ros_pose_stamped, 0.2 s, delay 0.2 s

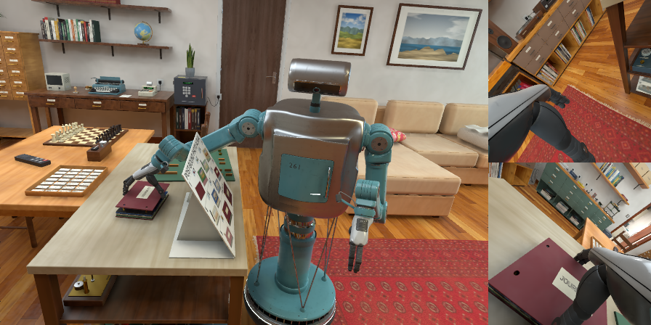R 386 -566 841, 0 0 -100, 18 -98 0, 96, tips 15 -26 115, 21 119 116, 4 118 118. L 368 195 760, -17 0 -99, -99 0 17, 96, tips 15 12 123, 21 -106 124, 4 -106 125. Base. Camera 1287 37 1388, -91 -23 -36, -27 96 6
right_pose: {position: {x: 0.3865, y: -0.5663, z: 0.8408}, orientation: {x: -0.996, y: -0.091, z: 0.002, w: 0.001}}
right_gripper: {position: 0.0960}
right_thumb: {thumb_x: 0.0150, thumb_y: -0.0256, thumb_z: 0.1155}
right_index: {index_x: 0.0209, index_y: 0.1188, index_z: 0.1163}
right_middle: {middle_x: 0.0036, middle_y: 0.1181, middle_z: 0.1177}
left_pose: {position: {x: 0.3683, y: 0.1946, z: 0.7596}, orientation: {x: 0.704, y: -0.705, z: -0.059, w: 0.060}}
left_gripper: {position: 0.0960}
left_thumb: {thumb_x: 0.0151, thumb_y: 0.0120, thumb_z: 0.1231}
left_index: {index_x: 0.0212, index_y: -0.1057, index_z: 0.1242}
left_middle: {middle_x: 0.0041, middle_y: -0.1062, middle_z: 0.1253}
base: {forward: 0.0000, left: 0.0000, turn_left: 0.000}

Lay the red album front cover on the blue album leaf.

right_pose: {position: {x: 0.3898, y: -0.5658, z: 0.8397}, orientation: {x: -0.996, y: -0.092, z: 0.001, w: 0.001}}
right_thumb: {thumb_x: 0.0149, thumb_y: -0.0201, thumb_z: 0.1172}
right_index: {index_x: 0.0214, index_y: 0.1133, index_z: 0.1181}
right_middle: {middle_x: 0.0036, middle_y: 0.1150, middle_z: 0.1187}
left_pose: {position: {x: 0.3683, y: 0.1947, z: 0.7596}, orientation: {x: 0.704, y: -0.705, z: -0.059, w: 0.060}}
base: {forward: -0.0001, left: 0.0000, turn_left: 0.000}
